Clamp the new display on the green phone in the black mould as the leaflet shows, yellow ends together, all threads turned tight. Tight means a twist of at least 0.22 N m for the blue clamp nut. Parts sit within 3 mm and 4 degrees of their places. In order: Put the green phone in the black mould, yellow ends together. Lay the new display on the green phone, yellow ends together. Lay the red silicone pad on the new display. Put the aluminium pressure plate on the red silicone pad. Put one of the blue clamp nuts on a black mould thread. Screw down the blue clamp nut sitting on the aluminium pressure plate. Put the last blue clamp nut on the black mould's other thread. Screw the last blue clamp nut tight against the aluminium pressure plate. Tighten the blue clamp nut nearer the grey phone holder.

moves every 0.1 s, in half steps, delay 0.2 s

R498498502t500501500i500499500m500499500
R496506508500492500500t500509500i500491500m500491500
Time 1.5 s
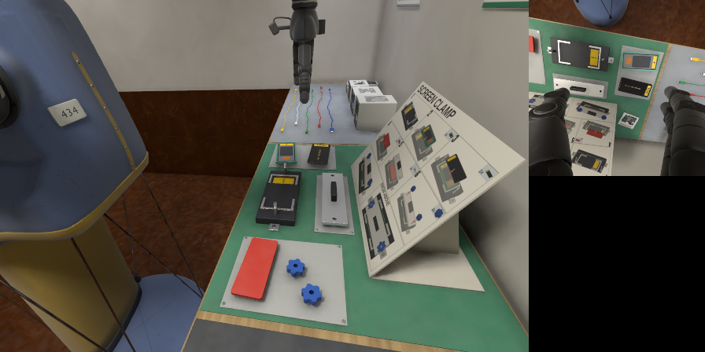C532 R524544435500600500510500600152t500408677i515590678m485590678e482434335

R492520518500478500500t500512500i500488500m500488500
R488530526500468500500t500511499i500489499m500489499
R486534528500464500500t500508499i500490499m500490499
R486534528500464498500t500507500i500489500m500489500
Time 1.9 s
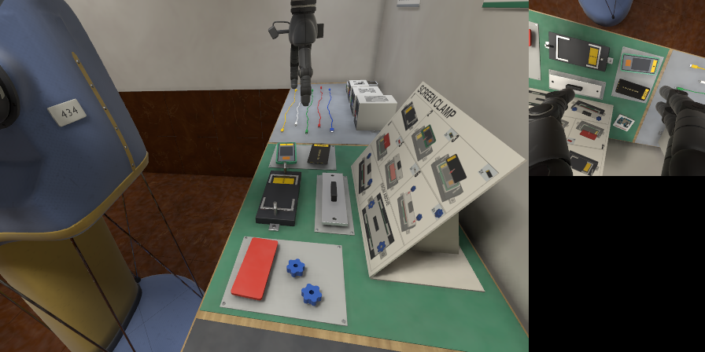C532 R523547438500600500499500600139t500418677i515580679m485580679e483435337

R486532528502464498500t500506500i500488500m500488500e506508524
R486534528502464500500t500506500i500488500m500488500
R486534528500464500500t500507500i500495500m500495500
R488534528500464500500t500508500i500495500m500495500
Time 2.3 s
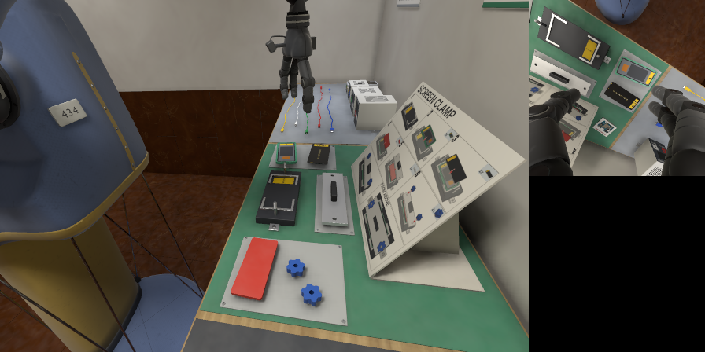C532 R520555443500600500472500596117t500427677i515566678m485566678e484436342

R488534528500464500500t500508500i500496500m500496500
R486536526502464500500t500498500i500498500m500498500
R486534526502464500500t500504500i500493500m500493500e506510526
R488536524500464500500t500502500i500499500m500499500
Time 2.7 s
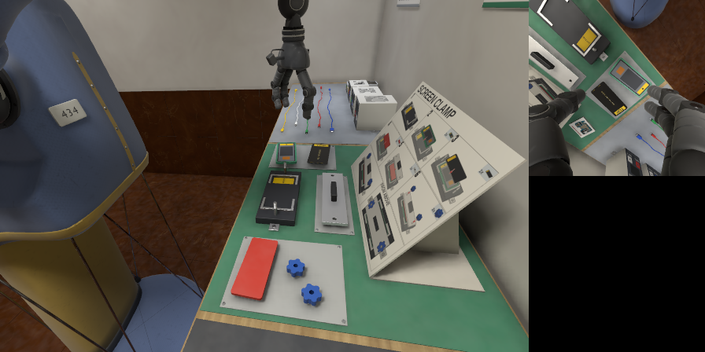C532 R518563449500600500447500585101t500436677i515560678m485560678e485439348

R488536524500464500500t500506500
R490536522502464500500t500506500i500497500m500497500
R490538520502464500500t500502500i500501500m500501500
R492540516500464500500
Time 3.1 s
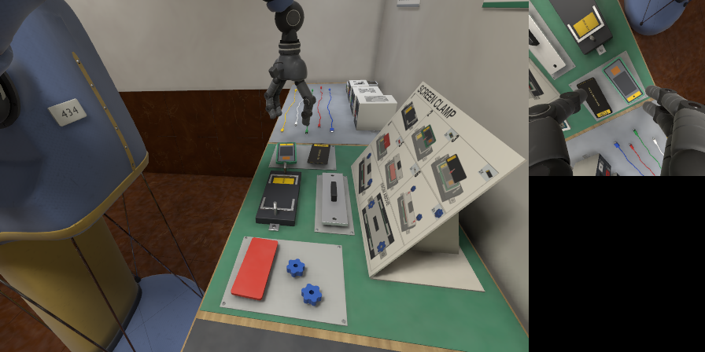C532 R516571454499600500426499567097t500439677i515558678m485558678e486441354

R492540516500464500500e506514528
R492540514502464500500e504512526
R492542512502464500500
R494542510502464500500
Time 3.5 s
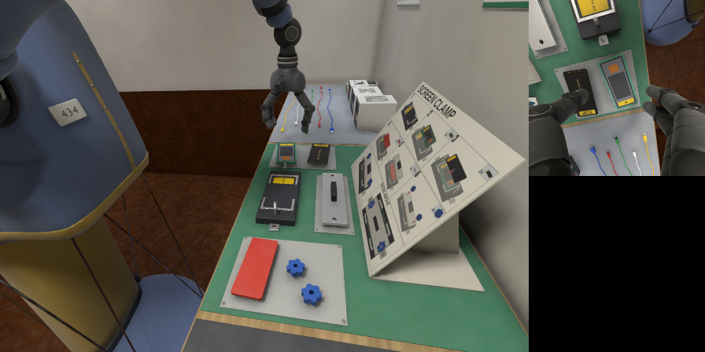C532 R514580457498600500410498544095t500440677i515558678m485558678e487443360

R496544508500464500500
R498540506500468500500
R498536502500474500500
R496524502502484498500
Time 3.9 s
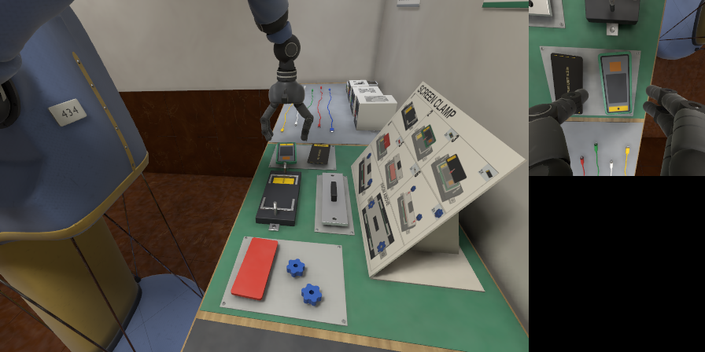C532 R513590459498600500402498518096t500440677i515558678m485558678e488446365

R496510502
R498500500500500500500
hold
Ri500499500m500499500
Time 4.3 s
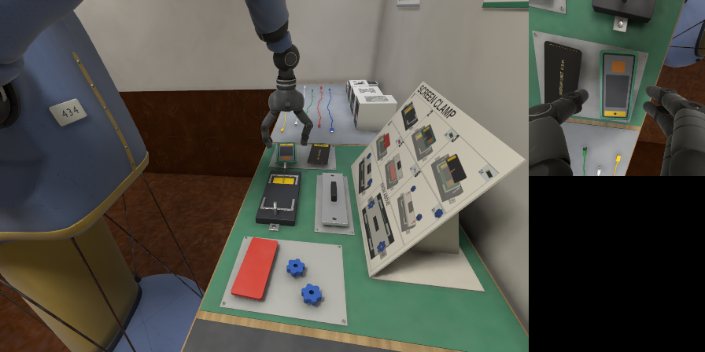C532 R513595460498600500400498508096t500440677i515558678m485558678e489449367

R498506500t500504500i500495500m500495500
R498520500
R498530500t500504500i500495500m500495500
R498534500t500503500i500495500m500495500e508520512
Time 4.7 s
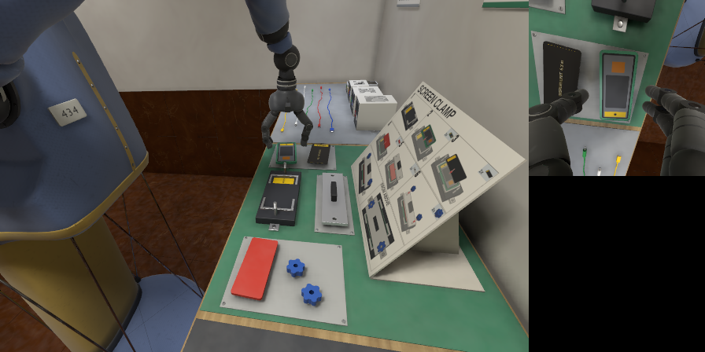C532 R513596459498600500400498508092t500442677i515556678m485556678e490449367

R496530500e508518512
R496520502t500504500e508518508
R498510500t500501500
R498504500t500505500i500496500m500496500
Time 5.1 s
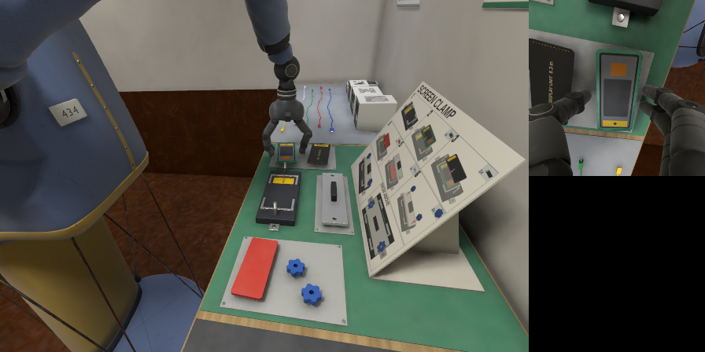C532 R513603459498600500400498508083t500445677i515551678m485551678e491453369

Rt500502500i500499500m500499500
Rt500504500i500497500m500497500
Rt500501500i500501500m500501500
hold
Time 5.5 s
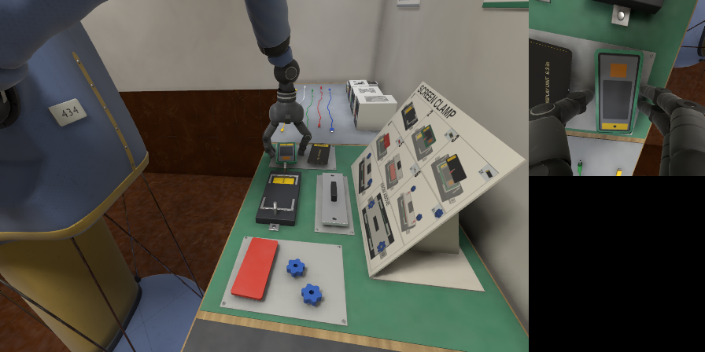C532 R513604459498600500400498508076t500450677i515548678m485548678e492454370

Rt500499500
R498496502
hold
R498496500
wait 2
Rt500505500i500495500m500495500
hold
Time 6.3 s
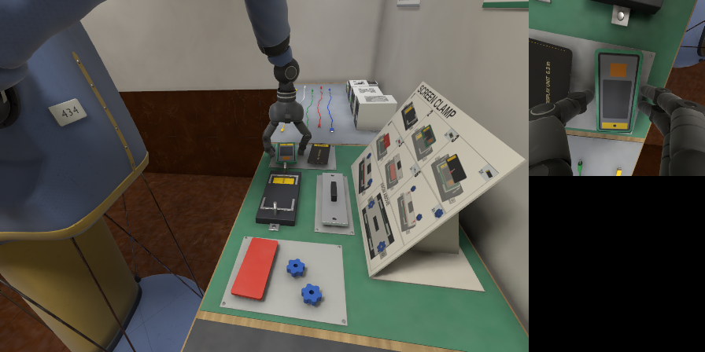C532 R513604459498600500400498508077t500449677i515549678m485549678e492454370

Rt500505500i500495500m500495500
Rt500505500i500495500m500495500
Rt500501500i500499500m500499500
Rt500504500i500497500m500497500
Rt500508498i500495499m500495499
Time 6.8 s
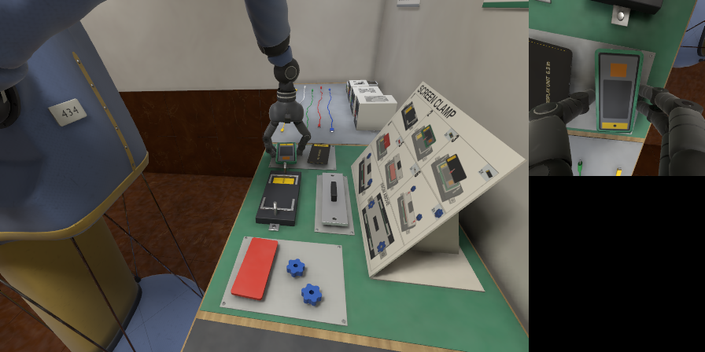C532 R513604459498600500400498508067t500455677i515544678m485544678e492454370

Rt500511498i500493499m500493499
Rt500510498i500493499m500493499
Rt500510499i500491499m500491499
R498494502
R498478502
R498458498
R496430484
R490416466500502500500
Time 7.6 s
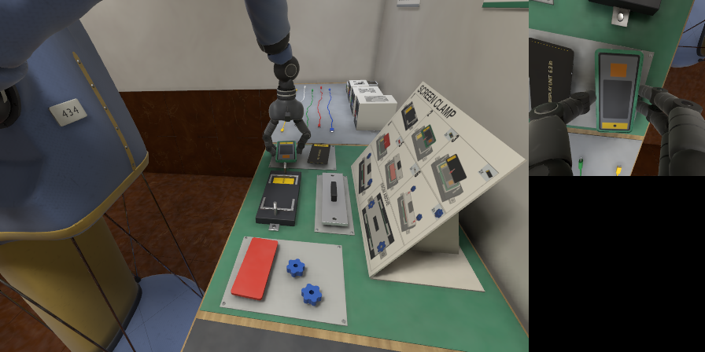C532 R513601460498600500400498508065t500455677i515543678m485543678e491453369

R489430436500506500500e481450434
R485462408500506500500e487464418
R485484394500506500500e493478406
R483494394500506502500e495488404
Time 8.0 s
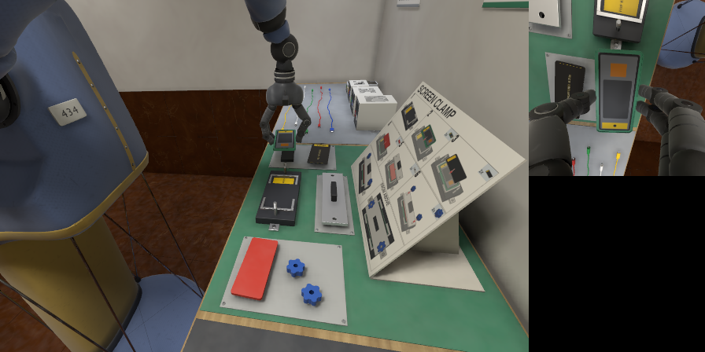C532 R511587449499600500401499511065t500455677i515543678m485543678e487443359

R483498394498506502500e493490406
R483498394498504502500e489490408
R483496394500504500500e483490406
R483502396500506500500e483496408
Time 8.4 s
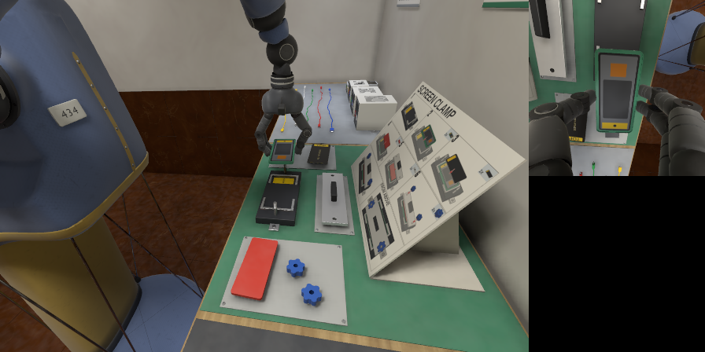C532 R508586425498600501401498515065t500455677i515543678m485543678e485438338

R485522406498506502500e493510422
R487542422498504502500e505524442
R493550456e514532470
R496546484e520532494
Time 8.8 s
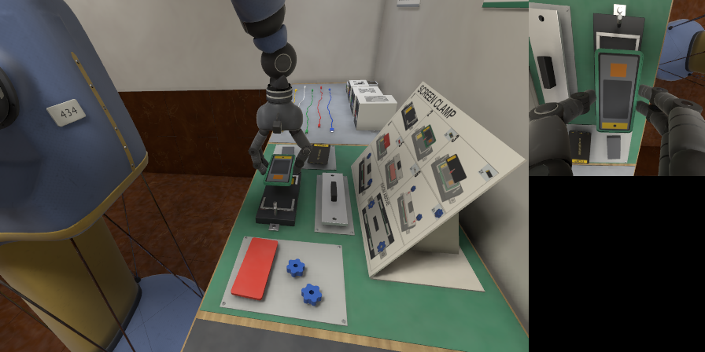C532 R505589403498600501402498519065t500455677i515543678m485543678e482437318

R496526500
hold
hold
hold
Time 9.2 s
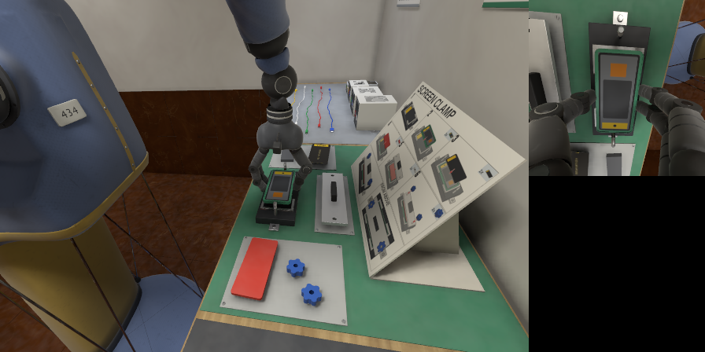C532 R505597399498600501402498519065t500455677i515543678m485543678e485443314

hold
R500498502
hold
hold
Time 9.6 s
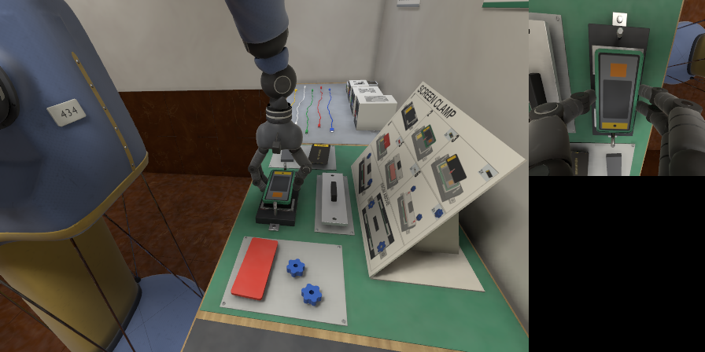C532 R504597399498600501402498519065t500455677i515543678m485543678e485443314

hold
R498498504
hold
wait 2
R500502502
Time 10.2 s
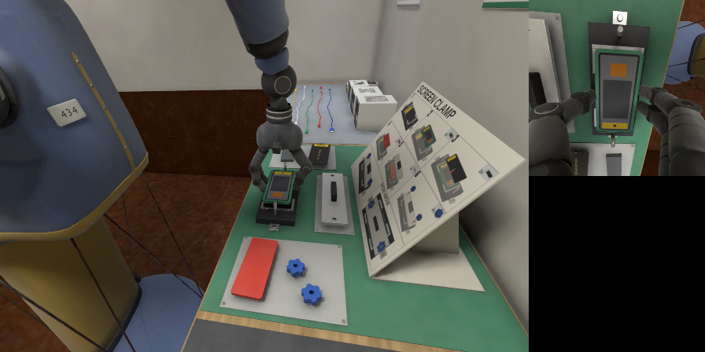C532 R505598399498600501402498519065t500455677i515543678m485543678e485443315

R500508502498502500500
R500510502
R500506502
R498502502
R498498502
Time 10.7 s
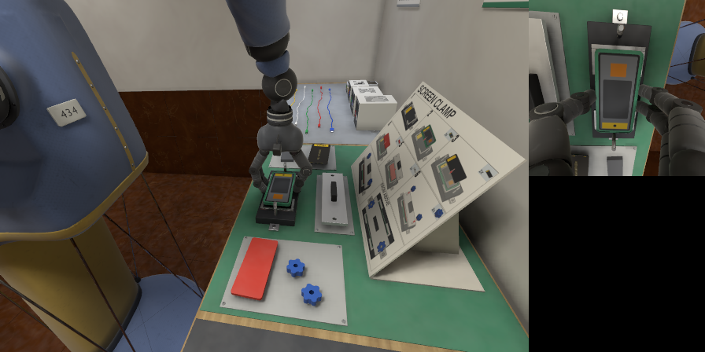C532 R505599399498600500402498520065t500455677i515543678m485543678e486444316

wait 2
Rt500508499i500494499m500494499
Rt500503500i500498500m500498500
Rt500499500i500501500m500501500
Rt500498500i500502500m500502500
Rt500497500i500503500m500503500
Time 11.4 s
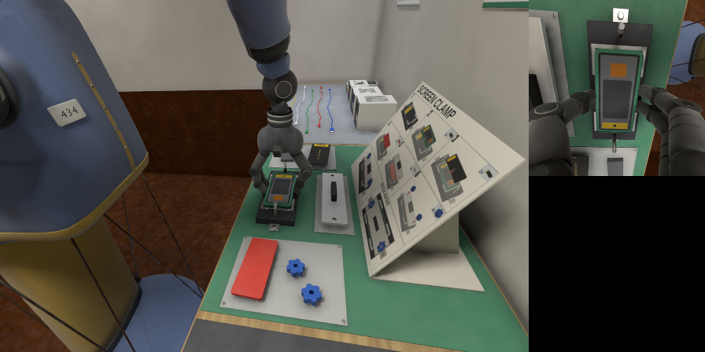C532 R505600399498600500402498520067t500455677i515543678m485544678e486445316

Rt500496500i500504500m500504500
Ri500504500m500504500
hold
hold
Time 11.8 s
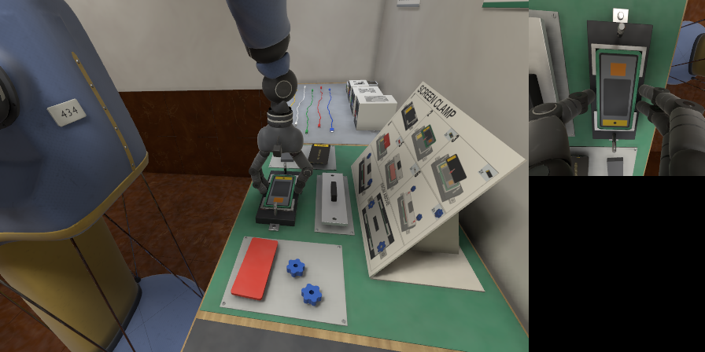C532 R505600399498600500402498520074t500451677i515547678m485547678e486444316

hold
R500472504
R502446510
R516432530e480464514
R531436554500502500500e488472538
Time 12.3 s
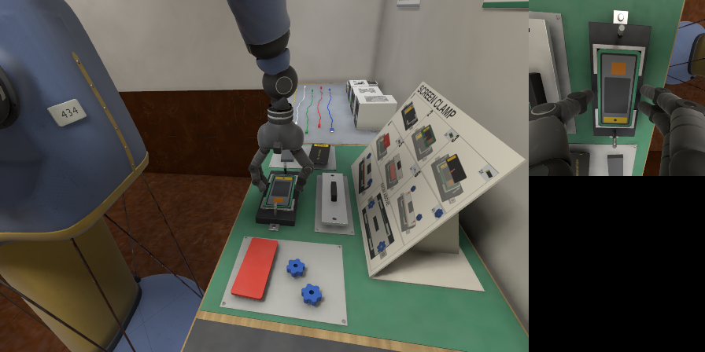C532 R505596400498600500402498520076t500450677i515549678m485549678e485443315

R547460577500504500500e507492560
R553488587500504500500e523514574
R557500591500504500500e527522582
R555502589500504498500
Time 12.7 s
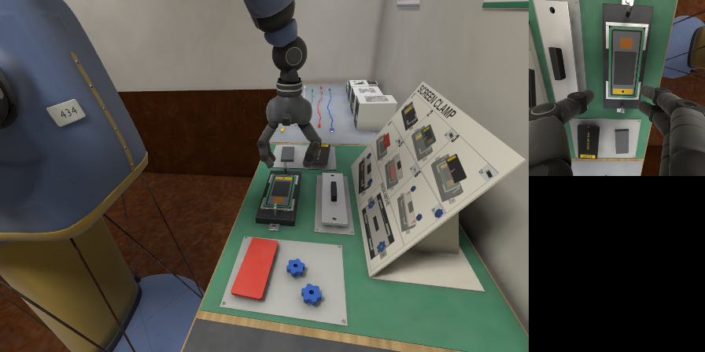C532 R513586412498600500402498522077t500450677i515549678m485549678e483437323

R553500589
R553500589500504498500
R555502591e517532588
R555504591500504498500e513532590
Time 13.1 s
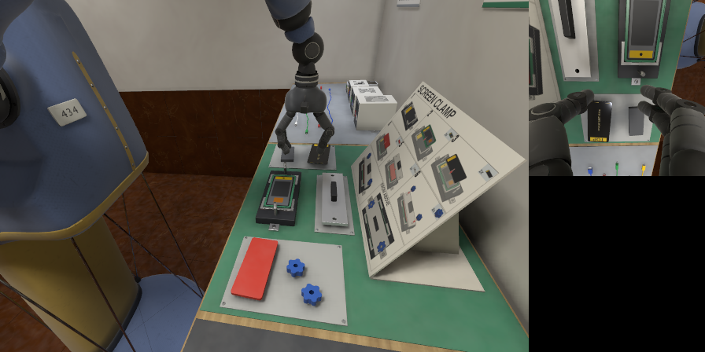C532 R525586431497600500403498524077t500450677i515549678m485549678e488442341

R553512589e513538588
R549524579e513546582
R533534552500502498500e513546556
R516538526e514538528
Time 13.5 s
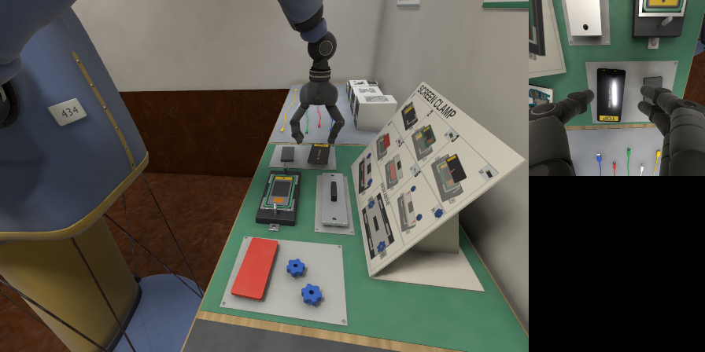C532 R537589451497600500404497527077t500450677i515549678m485549678e491449360

R504524508502502496500
hold
hold
hold
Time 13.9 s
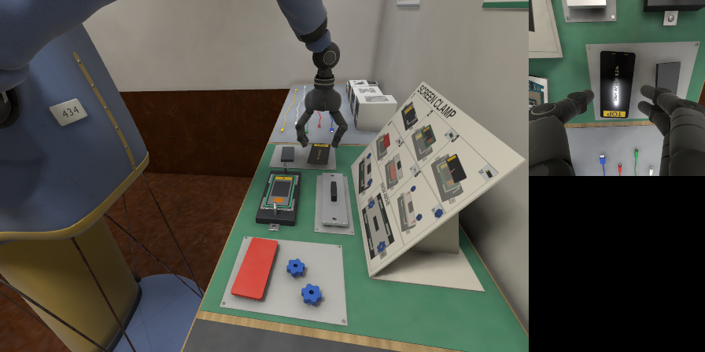C532 R541595456498600500404498528077t500450677i515549678m485549678e493456369

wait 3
R498498500
hold
hold
R500524498t500502500i500498500m500498500e520540490
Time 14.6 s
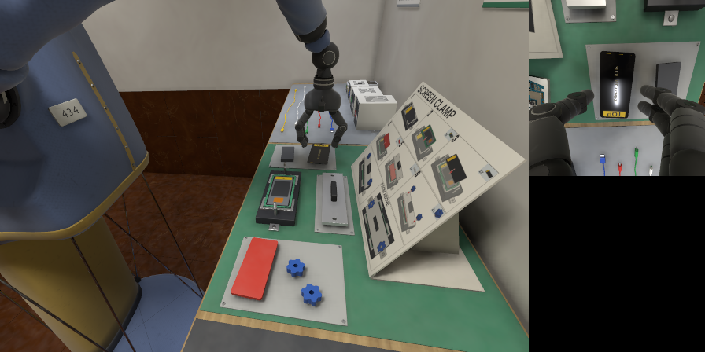C532 R541595456499600500404499528077t500450677i515549678m485549678e493456368

R500548498t500506500i500496500m500496500e530562486
R500550498t500502500i500499500m500499500
R500530500t500499500
R496514502t500498500
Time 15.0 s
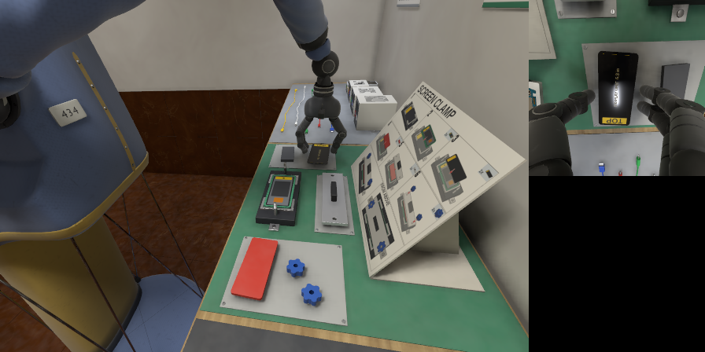C532 R541602455499600500404499528071t500453677i515546678m485547678e496462367

Rt500498500
R498504500
R498504500t500499500
Rt500504500i500496500m500496500
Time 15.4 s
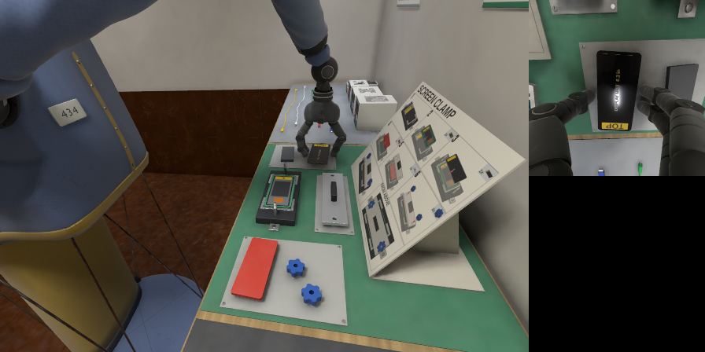C532 R541604455499600500404499528073t500452677i515547678m485547678e497465367

R498500500t500505500i500495500m500495500
R498498500
R498496500t500505500i500495500m500495500
Rt500505500i500495500m500495500
Rt500501500i500499500m500499500
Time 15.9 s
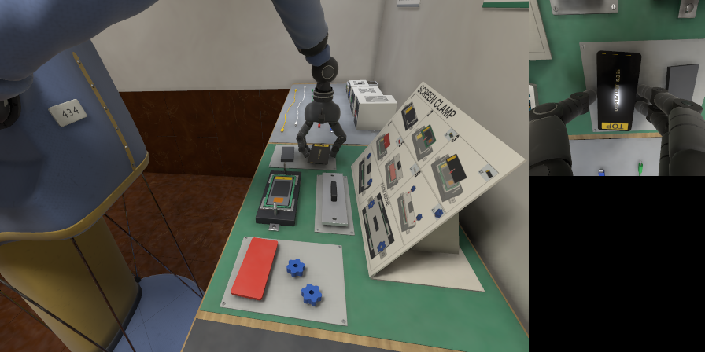C532 R541604455499600500404499528066t500455677i515543678m485543678e497465367

Rt500503500i500498500m500498500
Rt500507499i500496499m500496499
R498496502t500509499i500494499m500494499
R498484502
R496466500t500509498i500493499m500493499
R492438492
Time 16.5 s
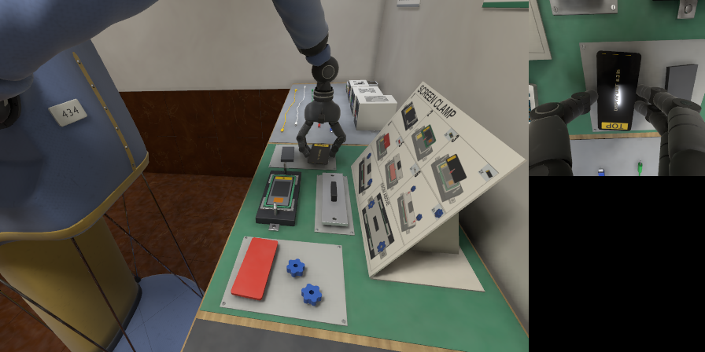C532 R541604455499600500404499528062t500457677i515541678m485541678e497465367

R484420482500498500500
R470428458e483446452
R457454435500498500500e485454432
R447478421500496502500e489468422
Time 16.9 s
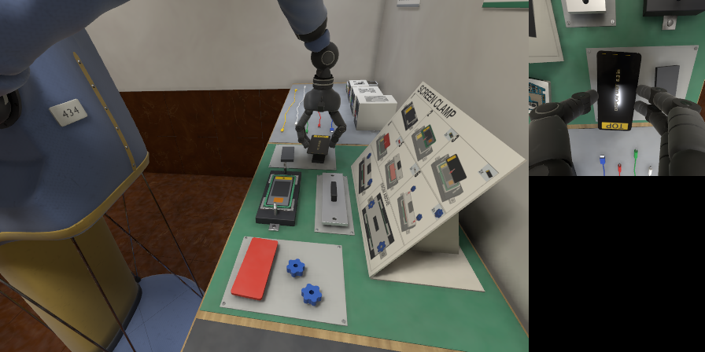C532 R540592454499600500404499527062t500457676i515541678m485541678e494457363

R443492415498496502500
R443498415498496502500
R443498417498496502500
R441498415498496500500e485482420
